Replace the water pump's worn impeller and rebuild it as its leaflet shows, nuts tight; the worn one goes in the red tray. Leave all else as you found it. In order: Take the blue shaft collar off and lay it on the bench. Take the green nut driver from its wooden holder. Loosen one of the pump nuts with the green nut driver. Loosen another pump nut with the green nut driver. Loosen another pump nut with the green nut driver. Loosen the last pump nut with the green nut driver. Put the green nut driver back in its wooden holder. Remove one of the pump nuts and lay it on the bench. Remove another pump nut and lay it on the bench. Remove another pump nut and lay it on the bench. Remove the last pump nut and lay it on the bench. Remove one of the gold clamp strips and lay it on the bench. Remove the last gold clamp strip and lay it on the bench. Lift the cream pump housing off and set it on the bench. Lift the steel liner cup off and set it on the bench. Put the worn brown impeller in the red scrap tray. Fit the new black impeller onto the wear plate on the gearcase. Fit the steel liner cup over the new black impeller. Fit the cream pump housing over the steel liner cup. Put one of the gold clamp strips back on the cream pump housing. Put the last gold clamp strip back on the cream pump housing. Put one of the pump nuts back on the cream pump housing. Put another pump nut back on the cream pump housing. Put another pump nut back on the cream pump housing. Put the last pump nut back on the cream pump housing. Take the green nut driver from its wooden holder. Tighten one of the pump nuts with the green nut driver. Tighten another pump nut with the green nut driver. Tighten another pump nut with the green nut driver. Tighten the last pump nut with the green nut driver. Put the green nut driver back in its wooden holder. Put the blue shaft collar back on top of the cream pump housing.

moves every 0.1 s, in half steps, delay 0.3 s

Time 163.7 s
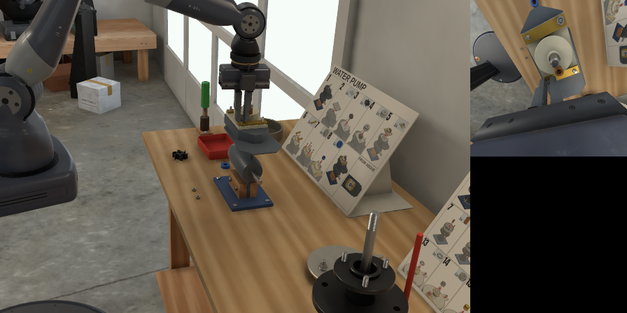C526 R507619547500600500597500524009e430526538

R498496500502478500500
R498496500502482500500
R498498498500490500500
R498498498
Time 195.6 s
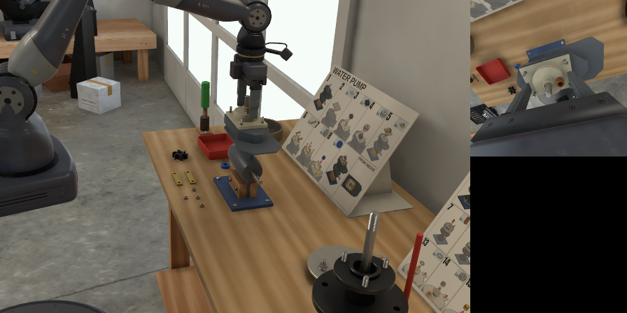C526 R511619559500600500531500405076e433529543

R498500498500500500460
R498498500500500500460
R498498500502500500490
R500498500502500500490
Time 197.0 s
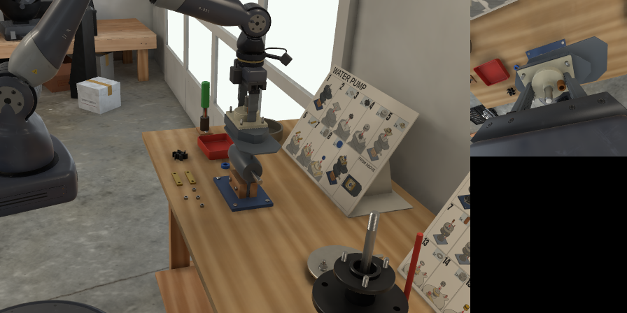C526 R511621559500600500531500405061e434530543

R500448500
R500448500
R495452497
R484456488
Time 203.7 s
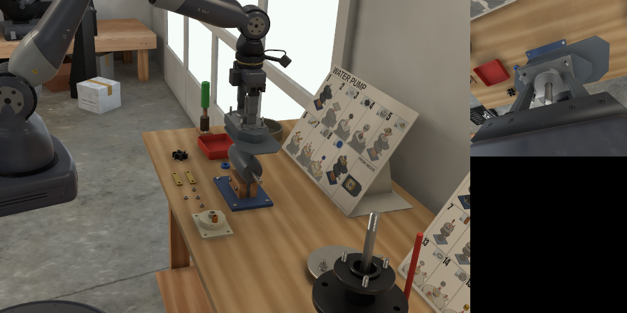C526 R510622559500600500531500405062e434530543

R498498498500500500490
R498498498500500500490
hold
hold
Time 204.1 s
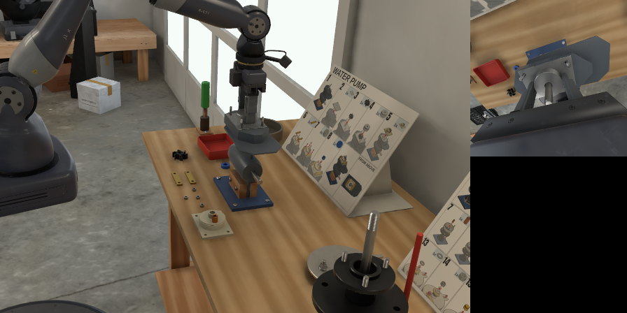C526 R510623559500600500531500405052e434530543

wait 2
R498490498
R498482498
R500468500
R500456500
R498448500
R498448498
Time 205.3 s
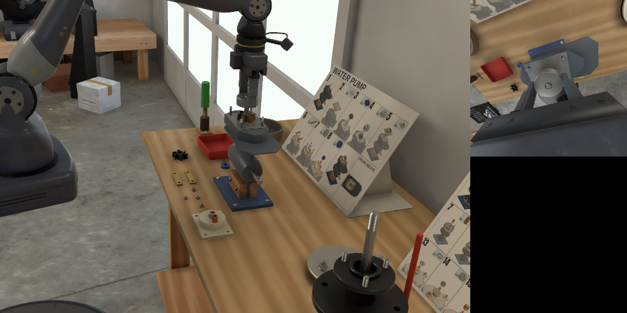C526 R510611559500600500531500405052e431527542

R526498419
R533522396
R535544387
R534560390
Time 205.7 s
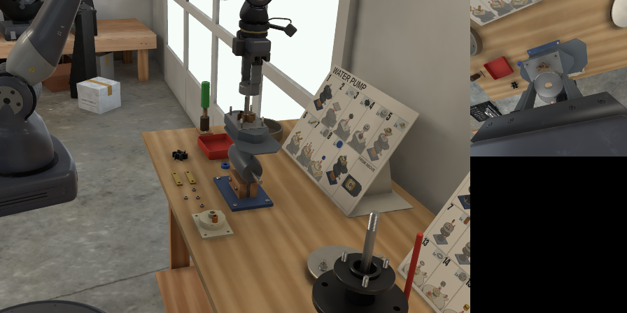C526 R512603554500600500531500405052e430527540

R531574398
R528586407
R526598419
R522604430
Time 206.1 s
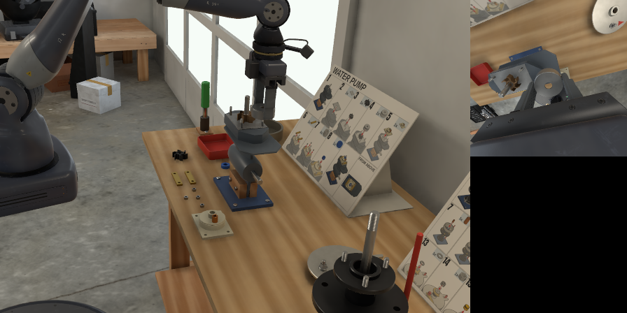C526 R520611531499600501531501405052e438532531

R517612443500500498500
R513620455
R509624468
R505624479
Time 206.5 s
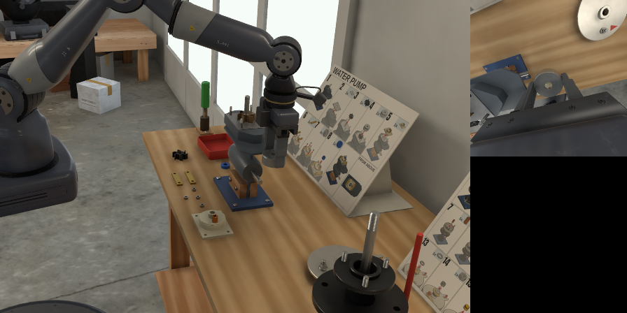C526 R526632513499600500531501405052e448542523

R502606490
R501586496
R500556500
R498534500
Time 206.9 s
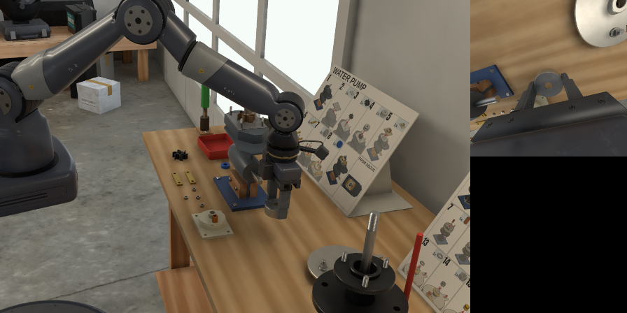C526 R528659505499600500531501405052e457556518

R498516500
R498510500
R498506500
hold
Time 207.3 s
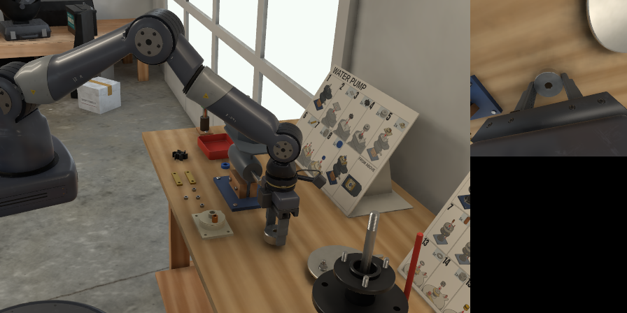C526 R528673504500600500531500405052e461564517

hold
R498500500500500500514
R498498500
hold
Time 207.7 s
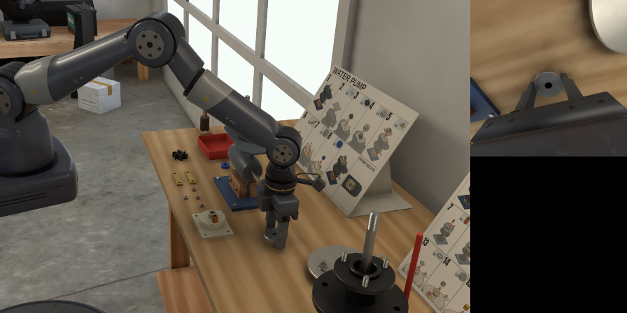C526 R528675504500600500531500405052e461565517

hold
hold
hold
hold
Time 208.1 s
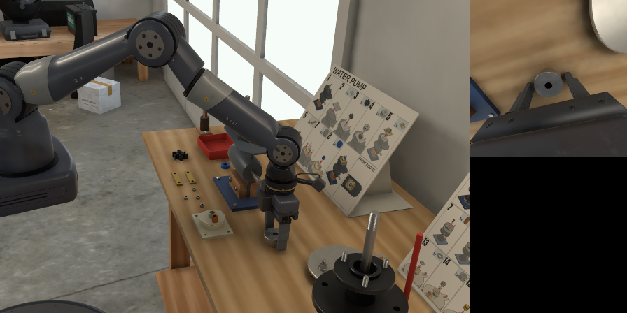C526 R528675504500600500531500405066e461565517

R498490500
R498480500
R498476500
R498474500
R498456500500496500500
R496436503500492500500
R492410503500490500500
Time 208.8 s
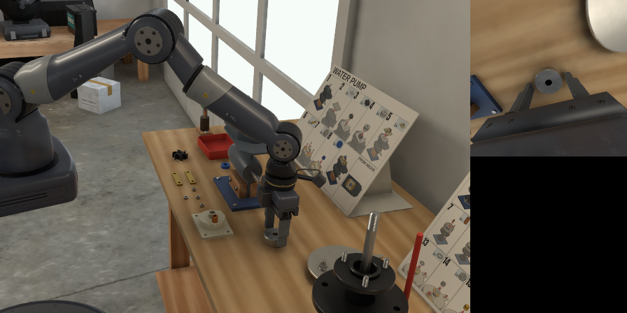C526 R528672504500600500531500405066e460563517

R489390506500488500492
R481380511500486500500
R472382518500486500500
R464382528500486500500
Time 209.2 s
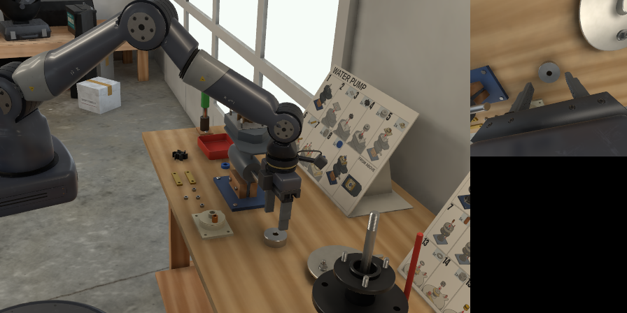C526 R528659505500600500535500406066e456555518

R453390538500488502500
R445402551500488502500
R439418564500486500500
R436434585500486500500
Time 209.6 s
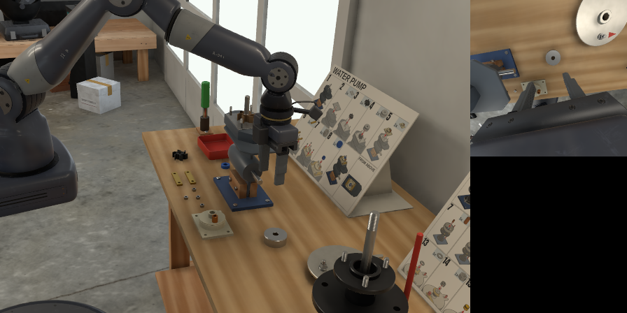C526 R523633509501600500545499411058e445540521

R442452596500486502500
R458474608502486502500
R476490617502486500500
R502504615500488500500
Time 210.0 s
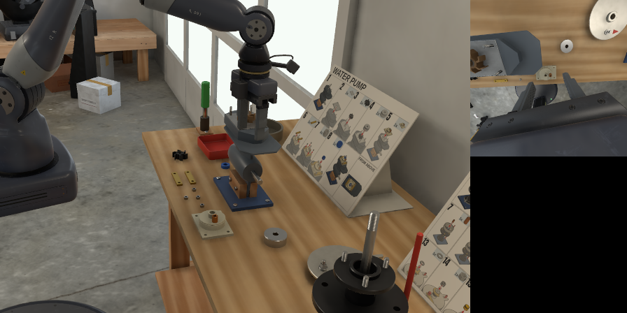C526 R510614523501600500553499415058e430526528

R523516608500488502500
R530526578500488502500
R528528548502490500500
R516518522
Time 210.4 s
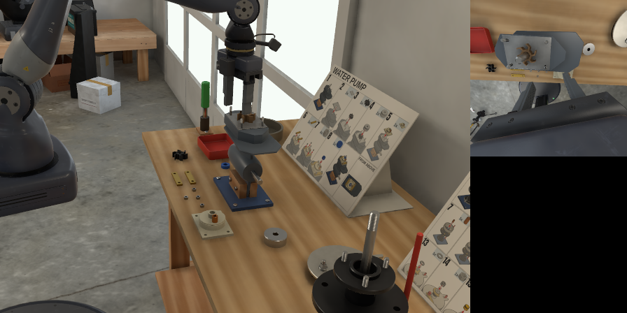C526 R505611547501600500562499421058e426523537

hold
hold
hold
hold
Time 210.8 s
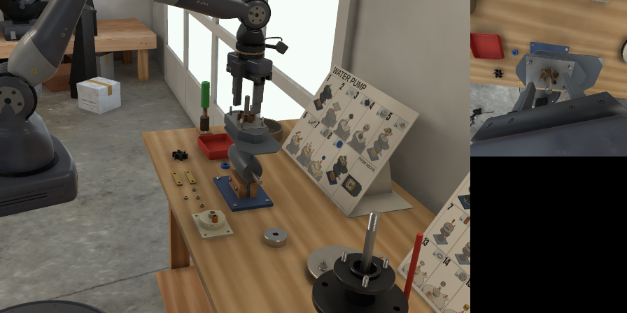C526 R510617559500600500567500426058e432529543

hold
R500512498
R500524498
R500526498
R498520498
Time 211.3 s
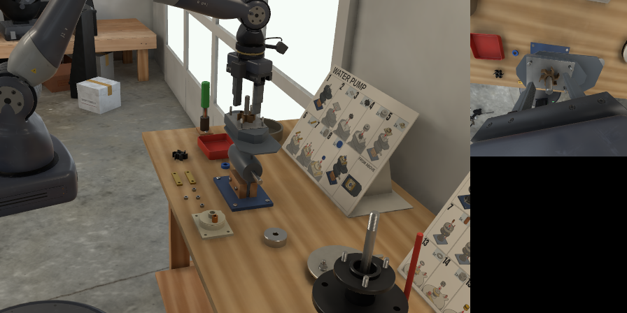C526 R510617559500600500567500426058e432528543

R498514498
R500508498500500500460
R500502498500500500460
R498498500500500500460
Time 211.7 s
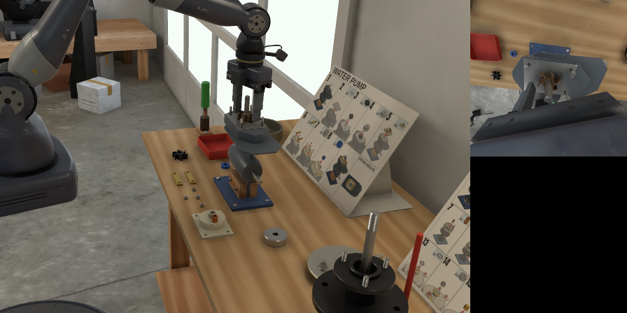C526 R510622559500600500567500426058e434530543

R498498498500500500460
R498498498500500500490
R500498498500500500490
R500498500500500500490
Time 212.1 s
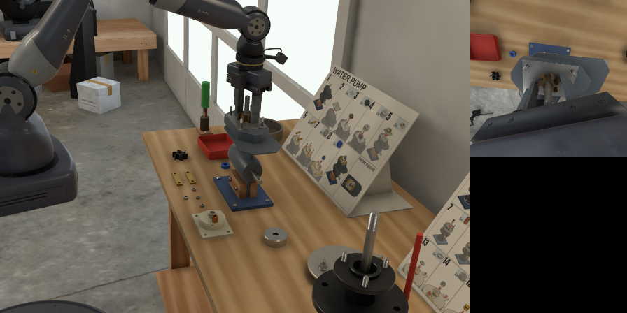C526 R511623559500600500567500426045e434530543

hold
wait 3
R498492498
R498484498
R498468498
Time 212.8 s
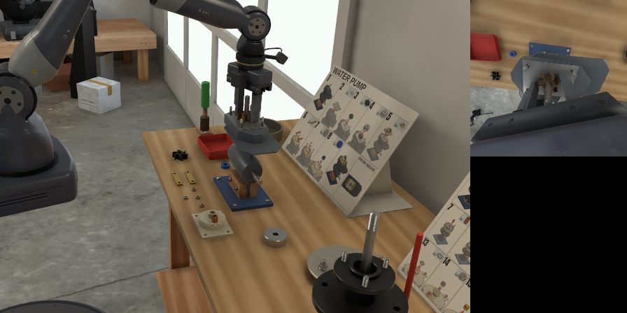C526 R511623559500600500567500426045e435530543

R498456498
R498450498
R500448500
R500448500
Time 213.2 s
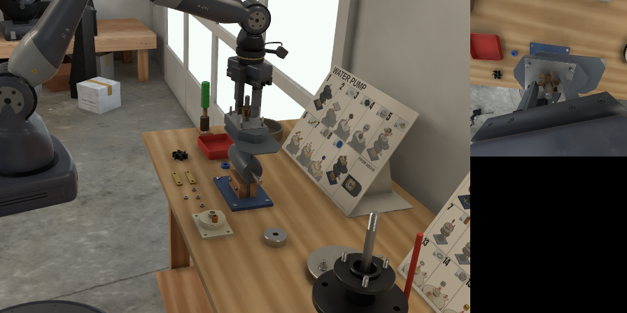C526 R510618559500600500567500426045e433529543

R498452502
R494460515500502500500
R489474534
R479504562
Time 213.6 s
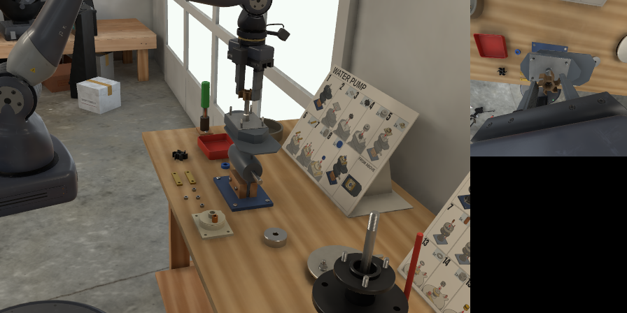C526 R511607559500600500567500426045e431527542

R473534585500502500500
R470558598
R470570598500502498500
R472580595
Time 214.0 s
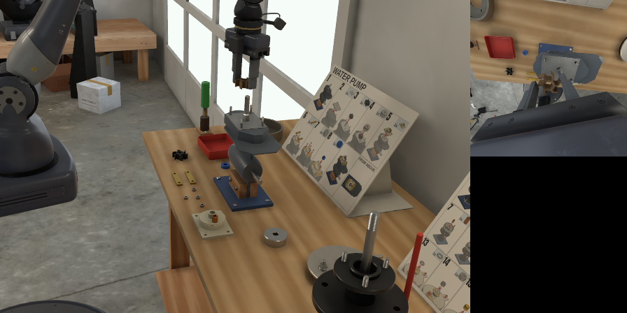C526 R508605569500600500566500425045e429526545

R473582589502502500500
R473586585
R473592585502502500500
R474594583
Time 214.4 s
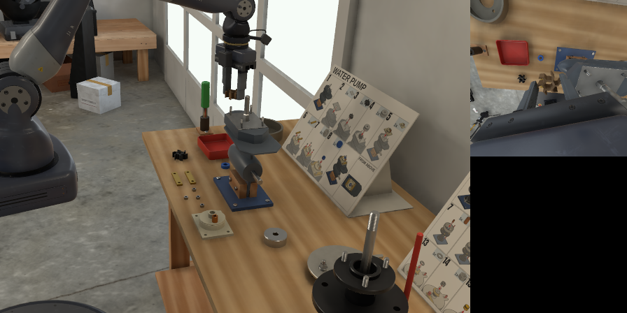C526 R502621591500600499565499424045e430530555

R478596578500502500500
R479598572500502500500
R479596564
R485580547502502498500
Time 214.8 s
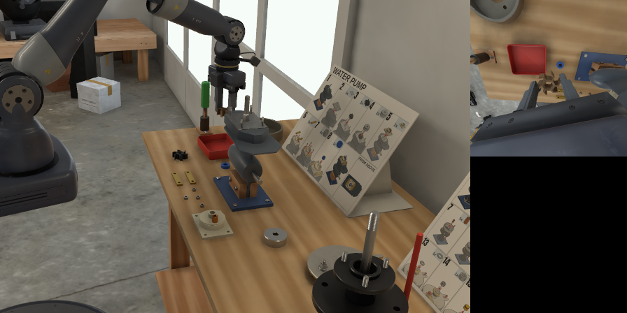C526 R496641609500600500564500423045e434538567

R490560528
R496532511
R498510502
hold
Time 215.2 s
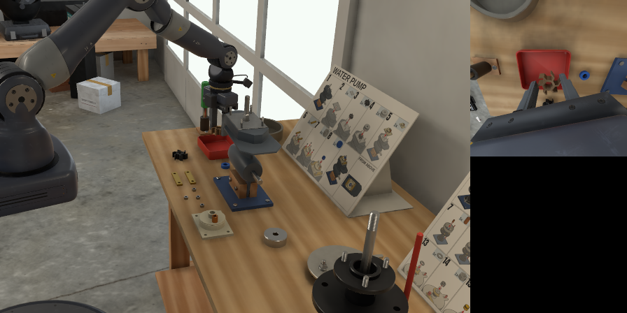C526 R493660622500600500563500422045e438551578

hold
hold
hold
R499496496
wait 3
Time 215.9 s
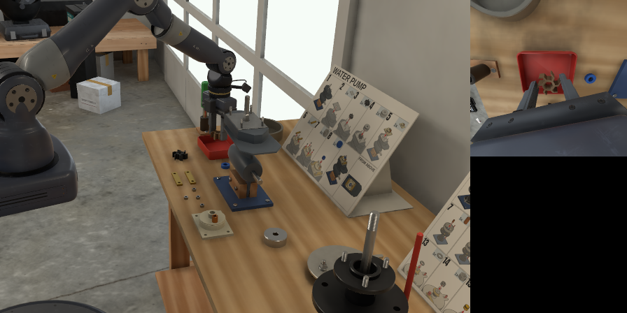C526 R492663623500600500563500422045e439553580

R499506504
R499516508
R499530506
R500538500
R498536498
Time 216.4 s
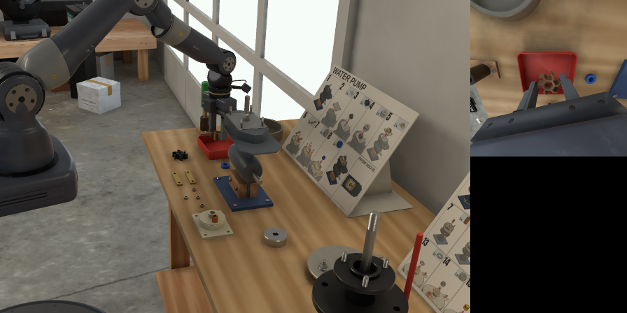C526 R492664623500600500563500422045e439553580

R500526498
R498516498
R500508498
R500504498
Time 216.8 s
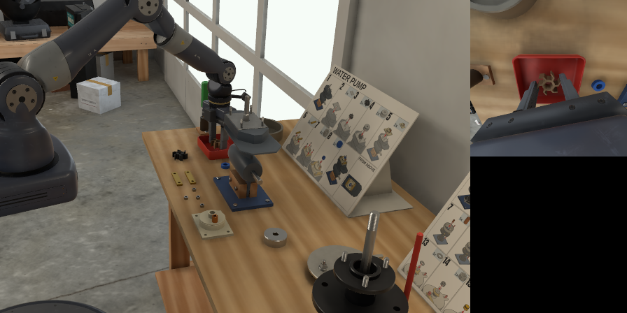C526 R492672624500600500563500422045e441558582

hold
hold
hold
R498500498
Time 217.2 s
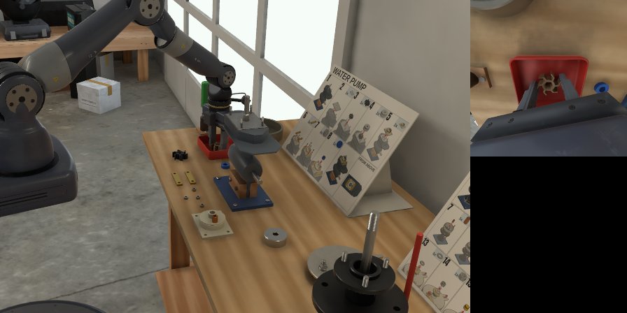C526 R492674624501600500563500422045e442560583

R498502498
R500498498
hold
hold
R498498498
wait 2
R498498498500500502511
hold
R500498498
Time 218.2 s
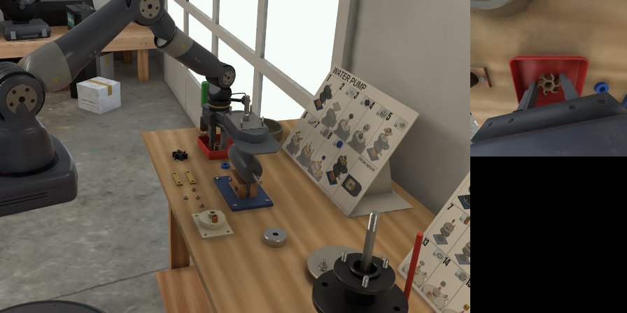C526 R492674624500600500563500422045e442560583

hold
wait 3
R500490498
R500480498
R500466498
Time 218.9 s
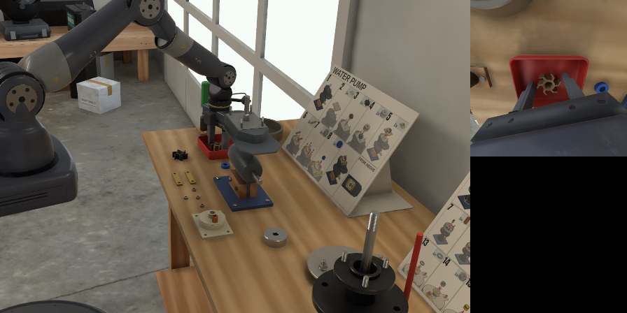C526 R492674624499600500563500422056e442560583

R495456497500502498500
R482456491500506498500
R464466479500512500500
R439476461500516500500
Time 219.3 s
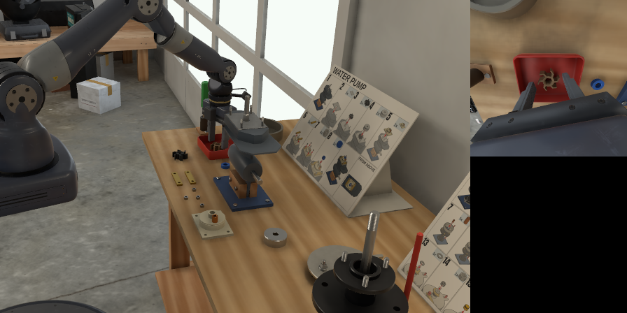C526 R492670624499600500563500422056e441558582

R417482448500520500500
R406492444500522500500
R411500445500522500500
R435512459500520502500
